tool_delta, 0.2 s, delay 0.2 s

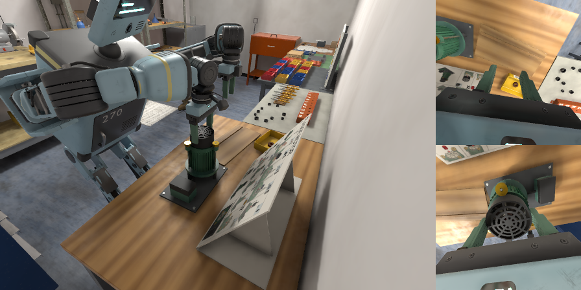R -38 384 603, 1 100 1, -47 1 -88, 82. L 56 327 828, 0 100 -1, 47 1 88, 48. Base. Camera 579, 2 58 81, 100 -4 0

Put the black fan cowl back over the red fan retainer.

R501500512500499500490 L498500501500500500500 B500500500
